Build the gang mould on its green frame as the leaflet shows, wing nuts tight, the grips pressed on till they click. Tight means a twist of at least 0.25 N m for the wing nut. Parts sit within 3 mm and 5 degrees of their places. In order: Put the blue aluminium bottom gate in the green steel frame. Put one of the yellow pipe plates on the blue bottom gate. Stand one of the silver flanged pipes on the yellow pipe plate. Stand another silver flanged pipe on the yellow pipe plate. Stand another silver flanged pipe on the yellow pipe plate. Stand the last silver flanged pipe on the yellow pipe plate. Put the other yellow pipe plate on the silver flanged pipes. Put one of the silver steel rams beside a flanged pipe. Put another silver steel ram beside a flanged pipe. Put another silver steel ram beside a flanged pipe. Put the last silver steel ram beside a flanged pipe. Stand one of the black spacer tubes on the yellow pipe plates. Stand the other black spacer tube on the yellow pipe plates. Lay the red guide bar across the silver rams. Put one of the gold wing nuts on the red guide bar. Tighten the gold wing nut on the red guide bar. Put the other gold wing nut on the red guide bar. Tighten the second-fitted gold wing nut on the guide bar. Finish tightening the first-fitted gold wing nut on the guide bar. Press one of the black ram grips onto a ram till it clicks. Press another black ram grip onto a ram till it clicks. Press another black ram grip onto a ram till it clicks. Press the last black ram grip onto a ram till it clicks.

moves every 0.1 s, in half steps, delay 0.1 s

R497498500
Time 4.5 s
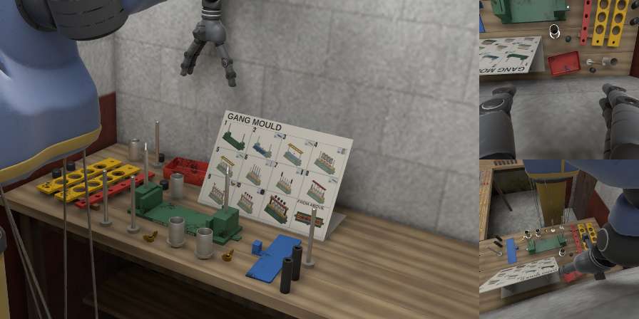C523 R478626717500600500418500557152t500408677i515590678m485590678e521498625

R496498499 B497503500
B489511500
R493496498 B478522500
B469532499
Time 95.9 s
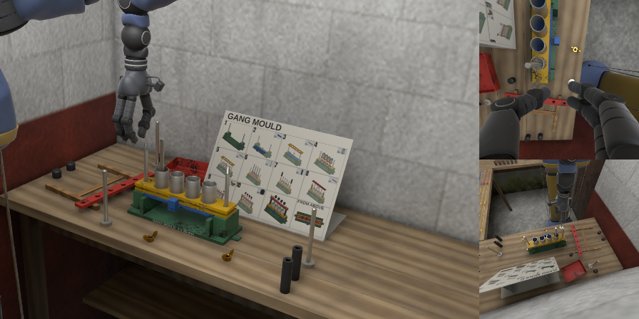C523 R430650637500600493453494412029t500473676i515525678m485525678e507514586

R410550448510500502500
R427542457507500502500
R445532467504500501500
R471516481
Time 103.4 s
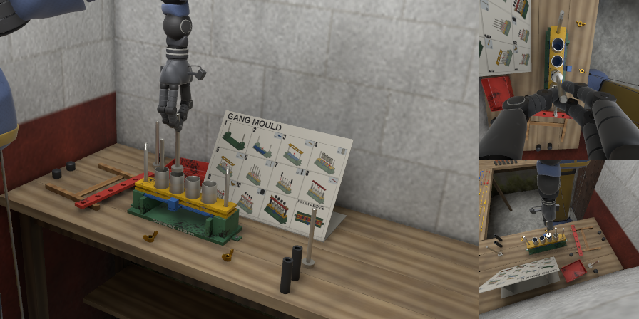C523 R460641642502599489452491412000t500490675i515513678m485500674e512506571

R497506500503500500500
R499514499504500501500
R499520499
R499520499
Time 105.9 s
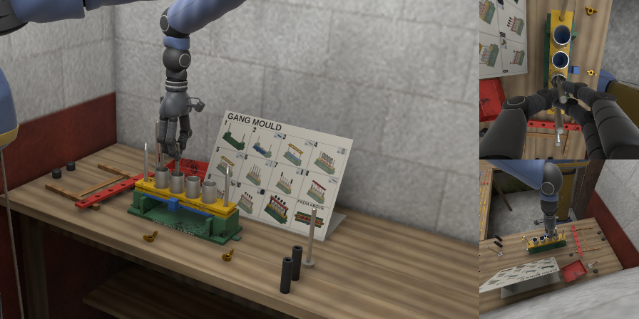C523 R460662642502600491452493412000t500490675i515513678m485500674e514521575

Rt500515493i500479490m500492496
Rt500505498i500493497m500497499
Rt500499500i500501500m500501500
Rt500498500i500502500m500502500
Rt500497500i500503500m500503500
Rt500496500i500503500m500504500
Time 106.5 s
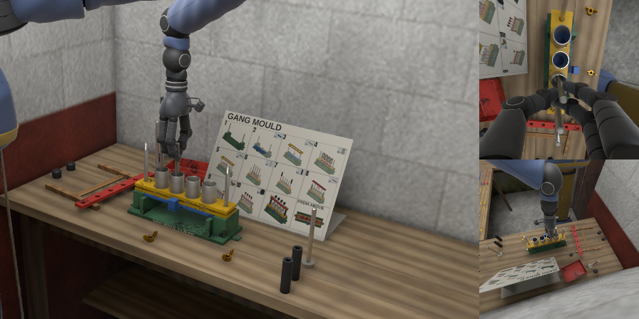C523 R460663642502600491453493412000t500488676i515515678m485501675e514521575

R497498500t500487501i500512500m500516502
Rt500487501i500512500m500520503
Ri500507500m500518503
Ri500501500m500511502
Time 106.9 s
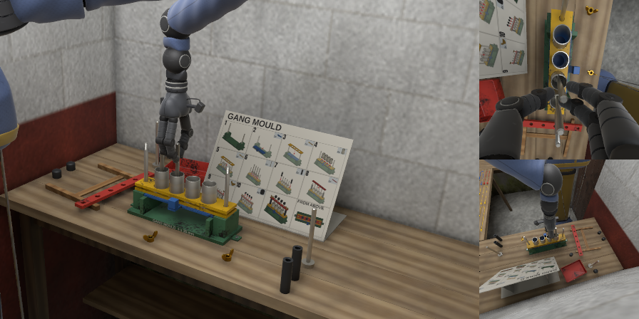C523 R460663642502600491452493412018t500478676i515524678m485514676e514521575

hold
Rt500499500m500503500
R497492500
R497464500m500501500
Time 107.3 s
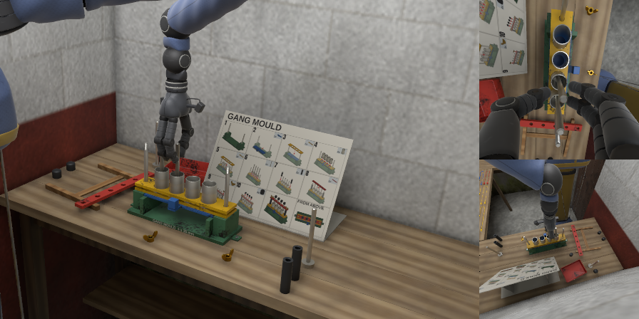C523 R460663642502600491452493412029t500473677i515526678m485524678e514521575

R501436496
R523420483e508452453
R547426468e516456428
R577452450503500500500e525478400
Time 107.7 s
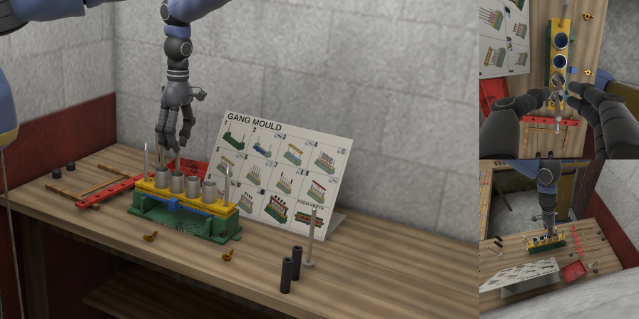C523 R462653640502600492453493412030t500473677i515526678m485525678e514514570

R597484439e533500382
R605504433503500500500e528514383
R607510435e524520387
R605512436503500500500e517520391
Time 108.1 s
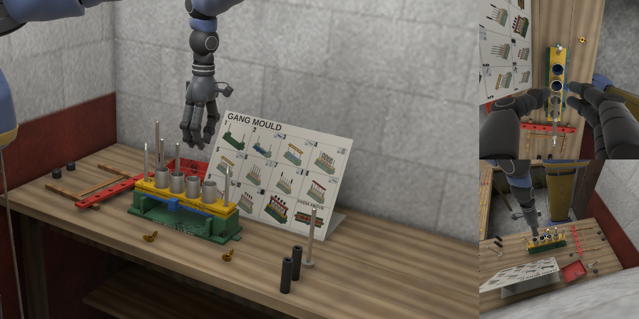C523 R481647629501600494453495412030t500473677i515526678m485525678e520512547

R603514436e513520398
R604516435503500497500e511536394
R604516435503500497500e510554393
R606520433503500500500e504550401
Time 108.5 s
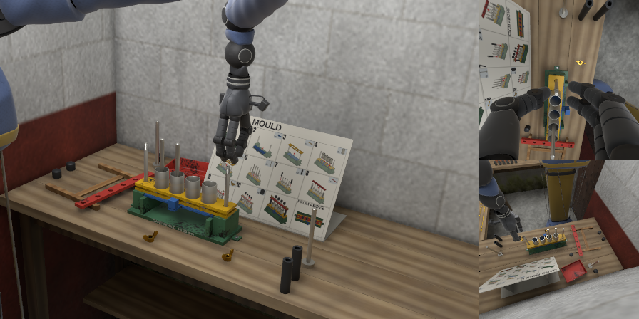C523 R504651616501600496453497412030t500473677i515526678m485525678e523517524

R604520432503500500500e498532415
R604522435
R603520436503500497500
R600522436503500497500
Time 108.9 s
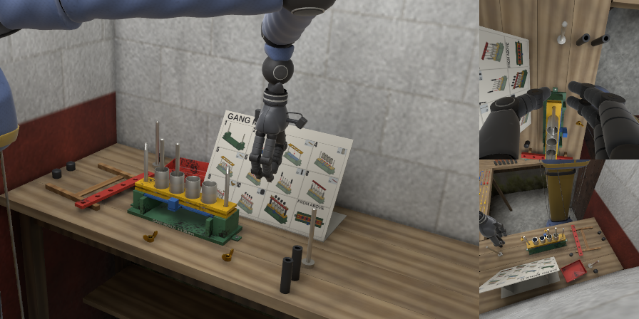C523 R527656602500600498453498412030t500473677i515526678m485525678e523524505

R598520438504500499500
R581518449
R560512461e496526470
R530504479
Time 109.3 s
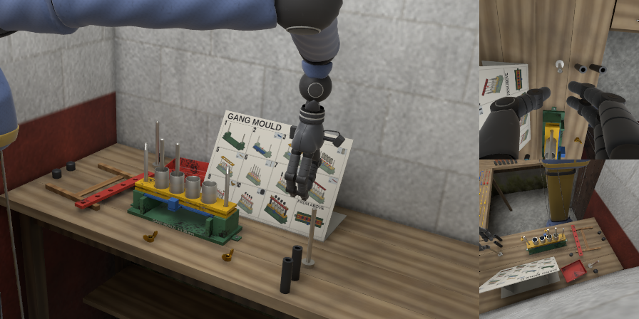C523 R547661589499600500453500412030t500473677i515526678m485525678e522530493

R507500493500502497500
hold
hold
R497496500
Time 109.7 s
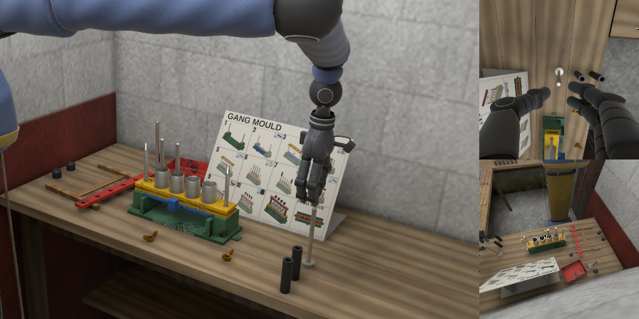C523 R551662587500600500452500412030t500473677i515526678m485525678e521532491

hold
hold
R497496500
hold
hold
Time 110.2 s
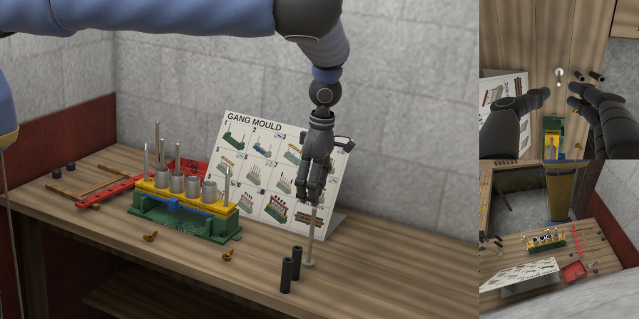C523 R552662587500600500452500412030t500473677i515526678m485525678e521532491

R497522503
R499548504e505534514
R497562503
R497560500500498500500
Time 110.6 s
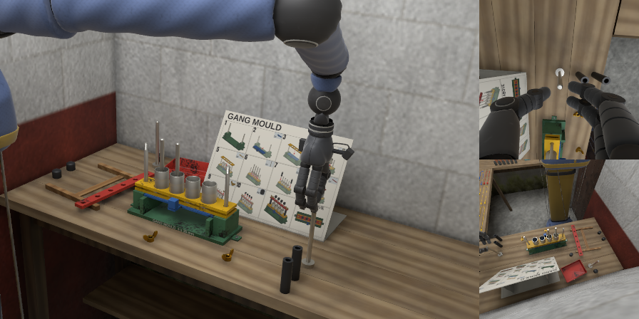C523 R552669587500600500452500412030t500473677i515526678m485525678e522535493

R497548500
R496534499
R496514499
hold
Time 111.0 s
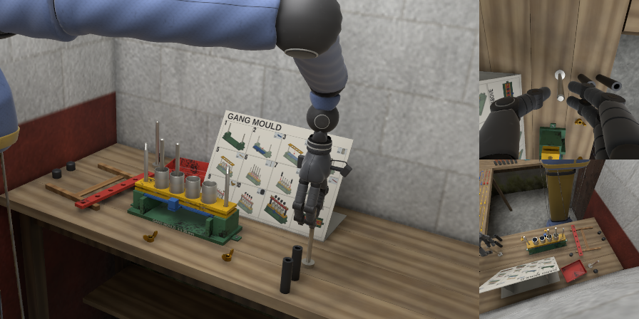C523 R552679588500600500453500412030t500473677i515526678m485525678e523539496

hold
hold
Rt500504500i500495500m500496500
R500498500t500505500m500495500
Rt500505500i500495500
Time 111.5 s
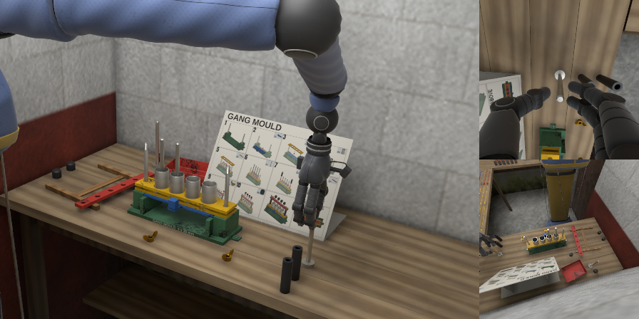C523 R551679587500600500453500412029t500474677i515525678m485525678e523540496

R497496500t500505500i500494500m500495500
Rt500505500i500495500m500495500
Rt500505500i500494500m500495500
Rt500505500i500494500m500495500
